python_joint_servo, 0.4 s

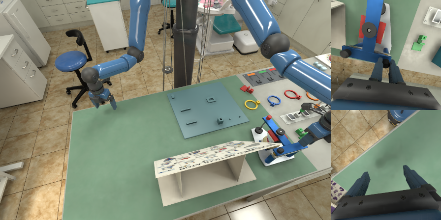R joints 24 16 93 0 -109 -24, 492 -396 66, 0 0 -100, 0 100 0, 94. L joints 31 57 36 0 -93 -4, 635 545 149, 0 0 -100, -45 89 0, 21. Torso joints 733. Base. Camera 1016 54 761, -61 -13 -79, -15 99 -4
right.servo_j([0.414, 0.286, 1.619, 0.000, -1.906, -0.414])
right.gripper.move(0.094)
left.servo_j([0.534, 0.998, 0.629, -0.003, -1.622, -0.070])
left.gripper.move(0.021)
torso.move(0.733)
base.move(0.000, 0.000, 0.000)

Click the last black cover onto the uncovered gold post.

left.servo_j([0.534, 1.004, 0.602, -0.003, -1.601, -0.069])
left.gripper.move(0.012)
